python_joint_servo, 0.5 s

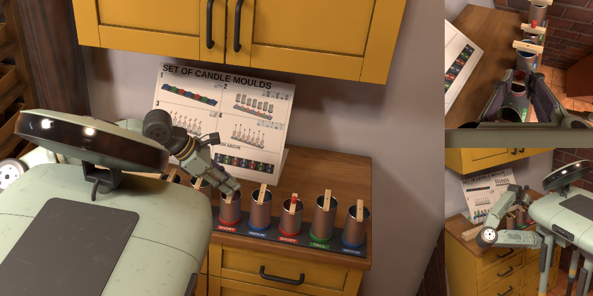R joints -74 101 53 136 50 60 5, 529 -154 137, 17 -70 -70, -97 -26 2, 22. Torso joints 612. Camera -478 -339 1017, 78 16 -60, 22 -97 3
arm.servo_j([-1.299, 1.764, 0.922, 2.376, 0.867, 1.050, 0.083])
arm.gripper.move(0.022)
torso.move(0.612)

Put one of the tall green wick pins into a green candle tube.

arm.servo_j([-1.297, 1.777, 0.873, 2.332, 0.828, 1.093, 0.088])
